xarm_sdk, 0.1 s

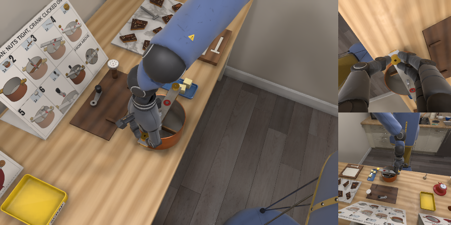R 692 106 123, -1 0 -100, 91 -42 -1, 14, tips 0 -20 176, 15 17 178, -15 17 178. Camera 467 454 901, 22 -50 -84, -86 -50 7
arm.set_servo_cartesian([692.4, 106.4, 122.6, -179.5, 0.1, 65.1])
arm.set_gripper_position(78)
arm.move_thumb(0.0, -19.8, 175.8)
arm.move_index(15.2, 16.7, 177.7)
arm.move_middle(-15.2, 16.8, 177.8)

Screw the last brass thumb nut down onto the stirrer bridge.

arm.set_servo_cartesian([692.5, 106.3, 117.5, -179.5, 0.2, 65.1])
arm.set_gripper_position(0)
arm.move_thumb(0.0, -2.9, 168.8)
arm.move_index(15.2, 1.7, 171.7)
arm.move_middle(-15.2, 2.8, 171.8)
